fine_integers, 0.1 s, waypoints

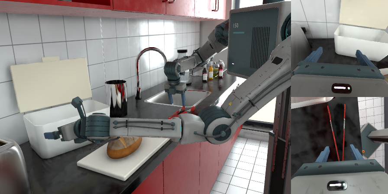R 258 -425 88, -21 -18 -96, -66 75 0, 66. L 839 -51 156, 55 -79 -28, -82 -57 -1, 110. Camera 754 797 480, -24 -94 -26, -97 26 -4
25771,-42539,8802,10081,-26947,1355,6629,83887,-5131,15649,18974,-9998,14324,10974

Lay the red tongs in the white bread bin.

25736,-42529,8670,10078,-26957,1340,6629,83844,-5063,15721,19024,-10032,14352,11000
